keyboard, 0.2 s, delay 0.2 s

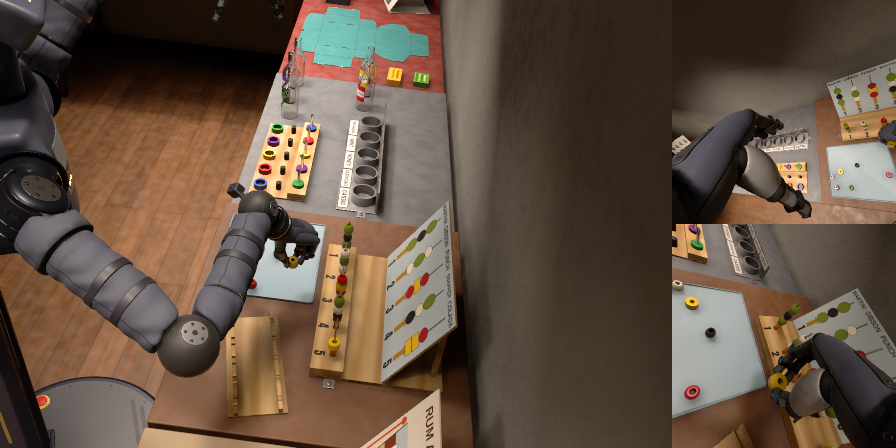R -6 979 1053, 0 100 0, 75 0 66, 15, tips 15 32 124, 24 63 125, 5 61 125, -10 42 56, -22 42 51. L -121 524 1229, 0 100 0, -94 0 -33, 96, tips 15 12 123, 21 -106 124, 4 -106 125, -13 -107 122, -28 -104 102. Base. Camera 1977, 6 64 77, 100 -9 0

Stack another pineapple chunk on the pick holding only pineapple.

R> d22 r12 s40 e3 x15
